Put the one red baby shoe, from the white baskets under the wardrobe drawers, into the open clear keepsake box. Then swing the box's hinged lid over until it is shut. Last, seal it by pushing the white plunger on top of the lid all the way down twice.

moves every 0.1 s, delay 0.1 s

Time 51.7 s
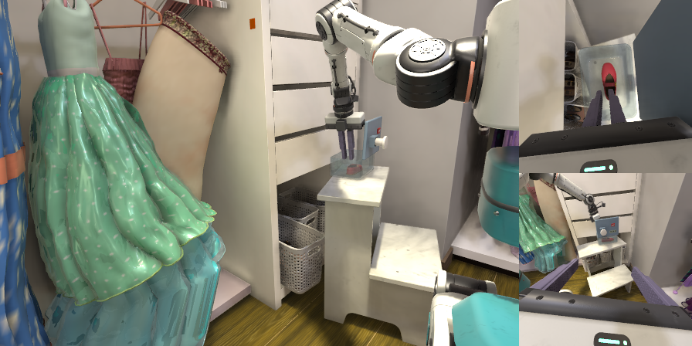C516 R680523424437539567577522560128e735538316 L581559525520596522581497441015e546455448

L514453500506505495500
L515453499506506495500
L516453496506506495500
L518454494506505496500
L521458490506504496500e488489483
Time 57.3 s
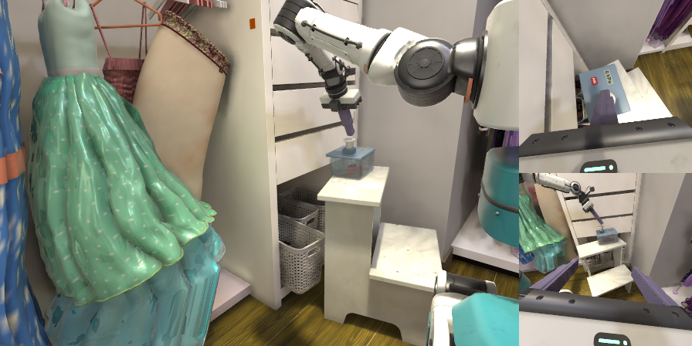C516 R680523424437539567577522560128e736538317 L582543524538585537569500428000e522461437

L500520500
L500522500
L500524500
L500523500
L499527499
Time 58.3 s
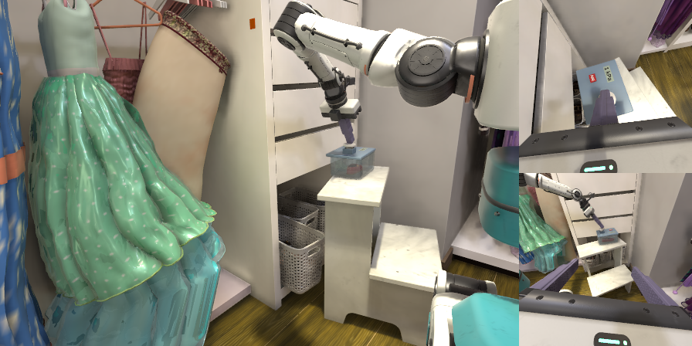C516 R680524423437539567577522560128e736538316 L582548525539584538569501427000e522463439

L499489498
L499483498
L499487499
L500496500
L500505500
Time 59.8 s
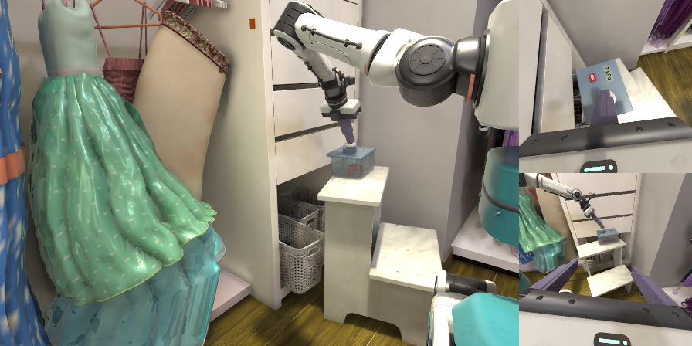C516 R680523423437539567577522560128e736538316 L583548525539584539569501427000e522464439

L498496498
L498482498
L498478498
L499482499
L500488500
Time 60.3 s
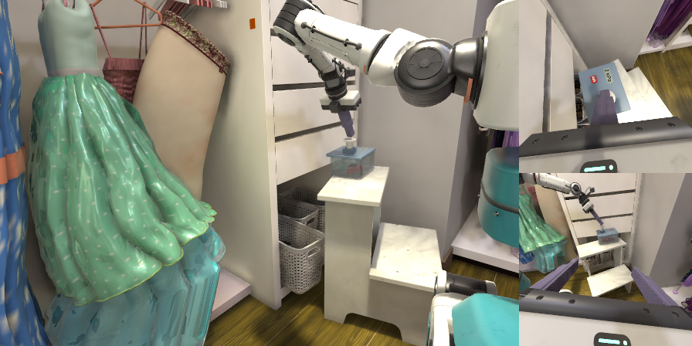C516 R680523424437539567577522560128e736538317 L582540524538585537569500428000e522460436

L500496500
hold
hold
L491503495501498500500
L480508490501497500500
L471517484501495500500
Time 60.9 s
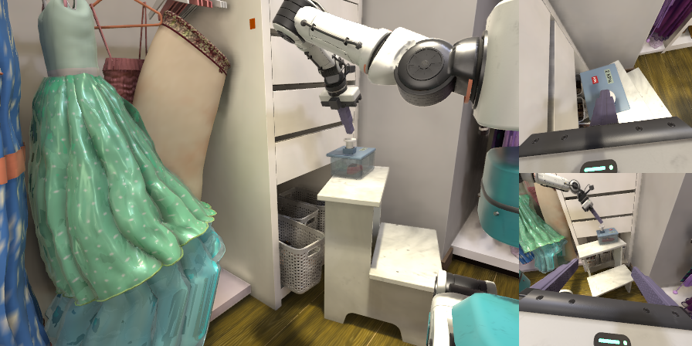C516 R680523424437539567577522560128e736538317 L579540522537585538570501429000e519460433

L465526481502494501500
L465532482503494500500
L466536483503494500500
L467539484503494500500
L468539485503494500500
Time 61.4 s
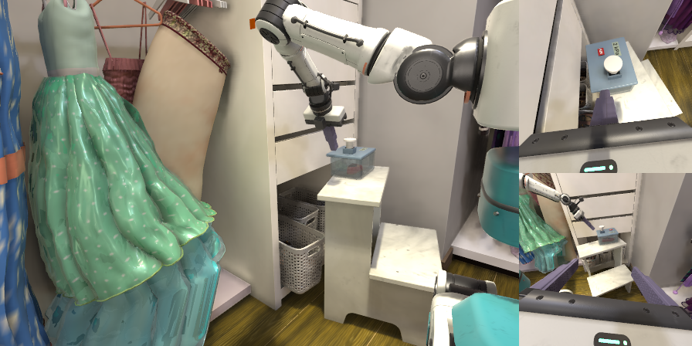C516 R680523424437539567577522560128e736538317 L561556513533582546578504437000e511461424

L469540486503494500500
L471540486503494499500
L473541484503495498500
L475542484504495497500
L478543482504495497500
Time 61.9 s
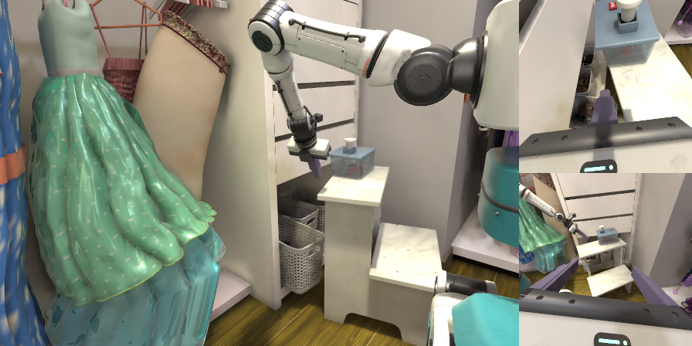C516 R680523424437539567577522560128e736538317 L545579504530578555584506446000e505471421

L482545480503496496500
L486546480502496496500
L491547480502496496500
L492549480503496497500
L495548482503495497500
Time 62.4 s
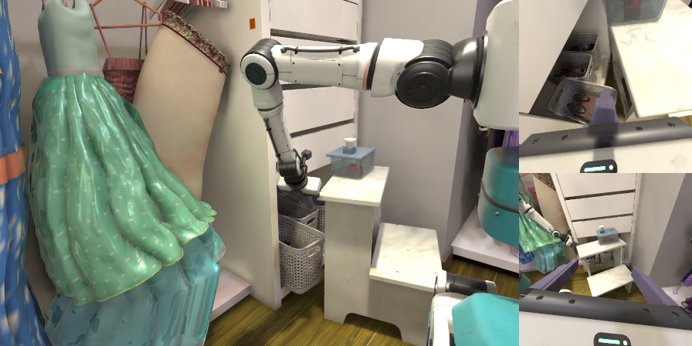C516 R680523423437539567577522560128e736538317 L539604494532571562588502453000e503489425

L498548484503494497500
L502549486503494498500
L504550488503494499500
L504547489503494499500e518548506
L504538491502495499500
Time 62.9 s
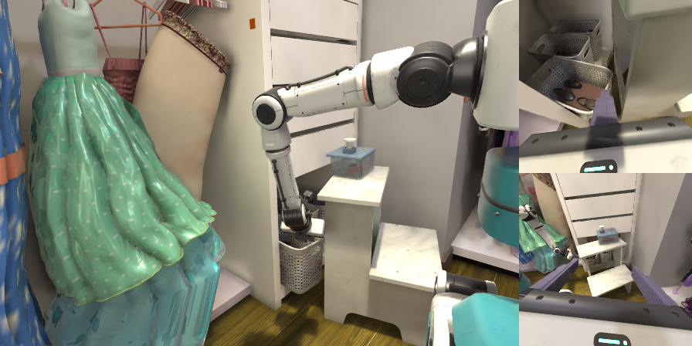C516 R680523424437539567577522560128e736538317 L539631485528566570593500462000e511516430

L505526496501496500500
L502515497
hold
L499500500500500500500
hold
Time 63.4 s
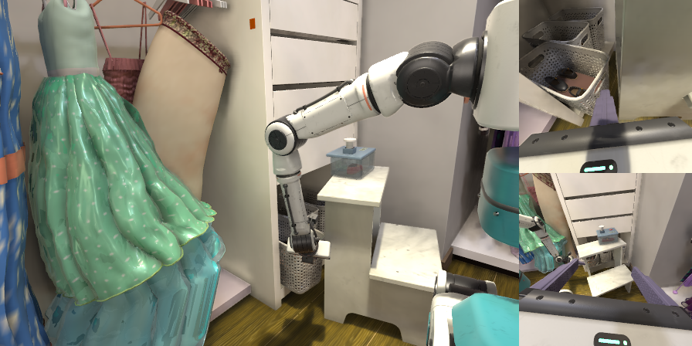C516 R680523424437539567577522560128e736538317 L541641484526564572594500466000e514523430

L500500500
L500500501
L499499508500498500500
L498498516500495500500
L495497525500493500500
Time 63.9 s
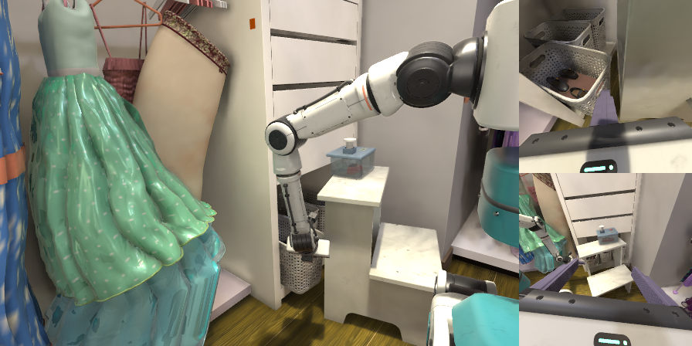C516 R680523424437539567577522560128e736538317 L540641487523564573595500470000e514523431

L490497531500491500500
L484498533501491500500
L481498532502491500500
L479500530503488500500
L479500530506486499500
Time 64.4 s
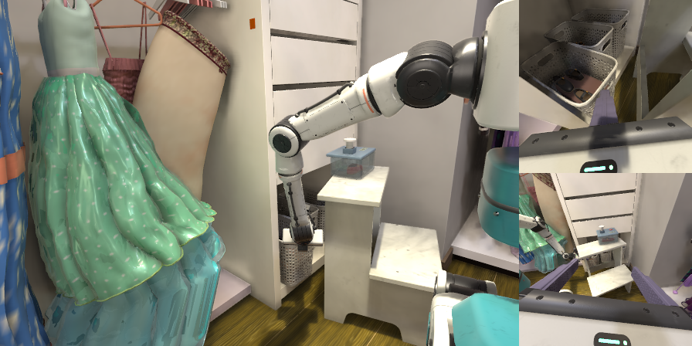C516 R680523424437539567577522560128e736538317 L531640504509562578599500488000e517526432

L481500528507485500500
L482500526507484500500
L484500525506484501500
L486500522505484501500
L489500517504487501500
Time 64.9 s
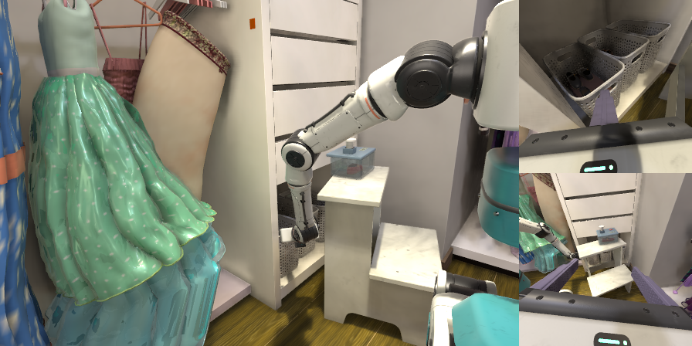C516 R680523424437539567577522560128e736538317 L522640518485553584598500518000e526535433

L492500512503491501500
L496500506502495500500
hold
hold
hold
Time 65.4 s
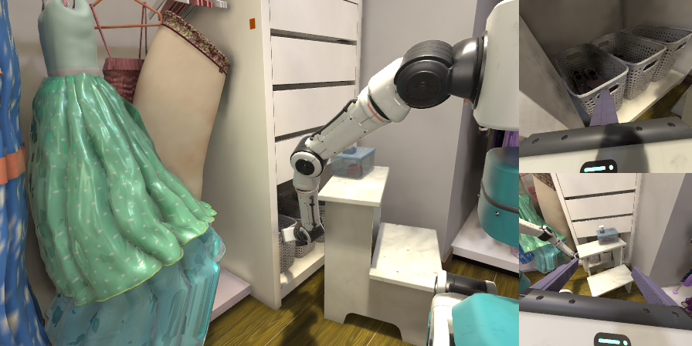C516 R680523424437539567577522560128e736538317 L520640522477550584596500527000e529538434

hold
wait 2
L502496491499503500500e492490502
L504492480498506500520
L506488469497509500500
L509486460496511500500
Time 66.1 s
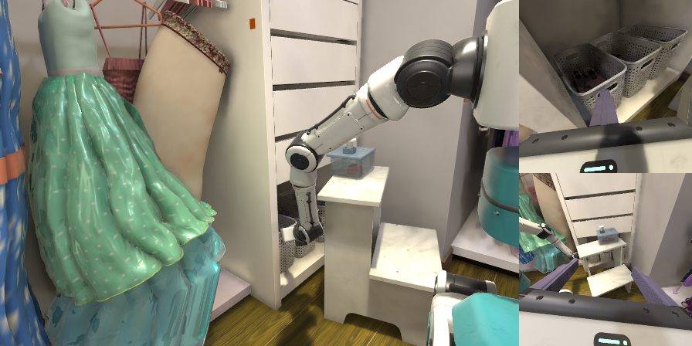C516 R680524424437539567577522560128e736538316 L521638515482552584598500520000e522531433

L509484457496513500500
L508484456495513500540
L506484455494511500540
L504484455492509500539
L502484455489507500500
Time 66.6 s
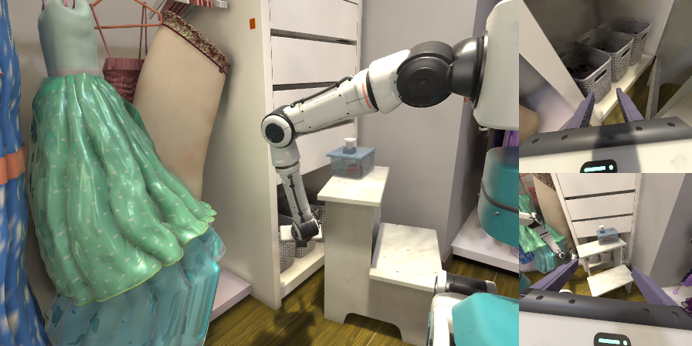C516 R680524424437539567577522560128e736538317 L525628491500560580600502499070e509513430

L500483457488505500500
L499486465489503499500
L499491475491502499500
L499496486
hold
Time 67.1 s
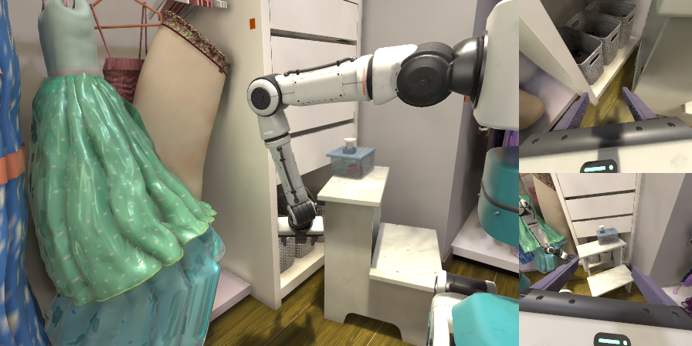C516 R680523424437539567577522560128e736538317 L525621472505574567600500492080e505498427

hold
hold
hold
hold
hold
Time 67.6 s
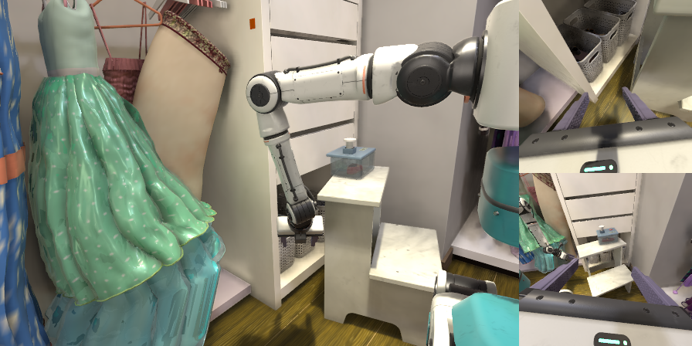C516 R680523424437539567577522560128e736538317 L525621472506574567600500492080e505498427

hold
hold
hold
hold
hold
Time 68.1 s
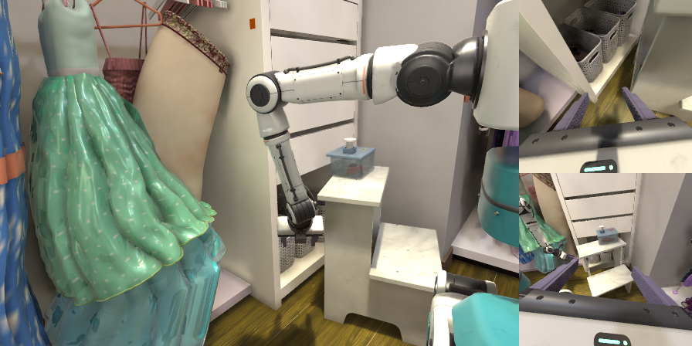C516 R680523424437539567577522560128e736538317 L525621472506574567600500492080e505498427

done
